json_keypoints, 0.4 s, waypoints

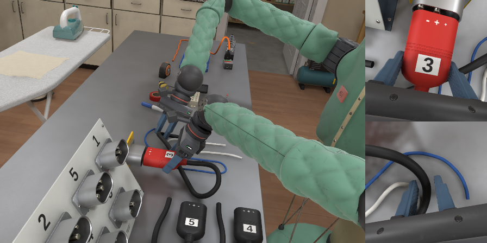R 754 0 32, 38 31 -87, 74 -66 9, 27. L 729 189 60, 50 -6 -86, -16 -99 -2, 69. Camera 768 971 652, -7 -86 -50, -100 3 9
{"right": {"points": [707.8, -37.3, 136.2, 736.4, 16.1, 30.0, 771.5, -15.2, 34.1]}, "left": {"points": [669.3, 196.4, 163.9, 722.3, 144.8, 59.4, 736.3, 232.9, 61.1]}}

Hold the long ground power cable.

{"right": {"points": [708.1, -36.4, 138.6, 746.8, 8.2, 33.7, 761.9, -5.2, 35.5]}, "left": {"points": [669.8, 197.9, 164.1, 723.3, 150.2, 59.9, 735.7, 228.9, 60.8]}}
